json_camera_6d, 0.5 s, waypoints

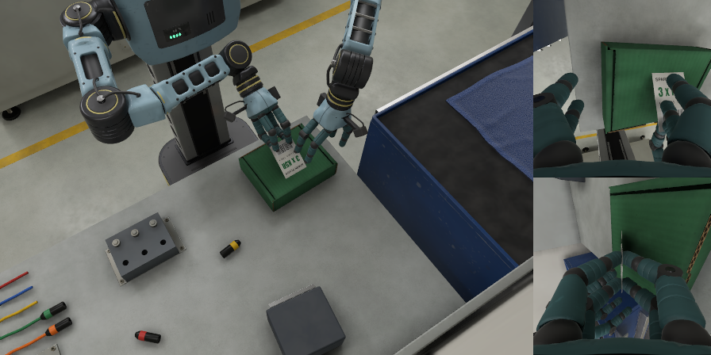R 33 -82 1022, 49 86 17, -31 -1 95, 0, tips 19 -6 130, 19 5 130, -19 5 130, -19 -6 130. L 131 -78 1036, -19 64 74, -77 37 -52, 100, tips 19 58 131, 19 -58 131, -19 -58 131, -19 58 131. Base. Camera 935, -5 -51 -86
{"right": {"position": [0.033, -0.082, 1.022], "rotation": [-0.817, 0.513, -0.263, -0.312, -0.009, 0.950], "gripper": 0.000, "thumb": [0.019, -0.006, 0.130], "index": [0.019, 0.005, 0.130], "middle": [-0.019, 0.005, 0.130], "ring": [-0.019, -0.006, 0.130]}, "left": {"position": [0.131, -0.078, 1.036], "rotation": [0.603, 0.673, -0.428, -0.774, 0.366, -0.517], "gripper": 0.100, "thumb": [0.019, 0.058, 0.131], "index": [0.019, -0.058, 0.131], "middle": [-0.019, -0.058, 0.131], "ring": [-0.019, 0.058, 0.131]}, "base": [0.000, 0.000, 0.000]}

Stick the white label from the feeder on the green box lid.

{"right": {"position": [0.029, -0.075, 1.048], "rotation": [-0.817, 0.514, -0.261, -0.332, -0.051, 0.942], "gripper": 0.000, "thumb": [0.019, 0.009, 0.122], "index": [0.019, -0.013, 0.120], "middle": [-0.019, -0.014, 0.118], "ring": [-0.019, 0.016, 0.117]}, "left": {"position": [0.110, -0.060, 1.057], "rotation": [0.604, 0.669, -0.432, -0.774, 0.365, -0.517], "gripper": 0.100, "thumb": [0.019, 0.058, 0.131], "index": [0.019, -0.058, 0.131], "middle": [-0.019, -0.058, 0.131], "ring": [-0.019, 0.058, 0.131]}, "base": [0.000, 0.000, 0.000]}
